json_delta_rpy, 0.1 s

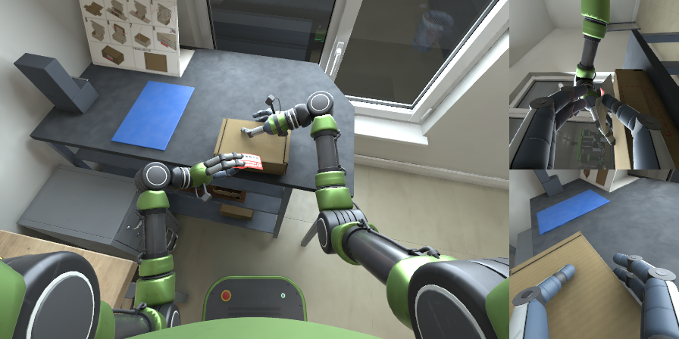R 639 10 909, 43 70 -56, 80 -59 -12, 55, tips 0 -37 145, 12 35 146, -12 35 147. L 461 44 945, 28 -95 10, 14 -7 -99, 21, tips 0 20 145, 12 -18 147, -12 -19 147. Base. Head 0 60. Camera 99 0 1541, 50 0 -87, 0 -100 0

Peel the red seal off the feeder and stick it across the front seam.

{"right": {"position": {"x": -0.5, "y": 0.5, "z": 0.0}, "grip": 0.47}, "left": {"position": {"x": 0.1, "y": -0.2, "z": -8.5}, "grip": 0.17}}
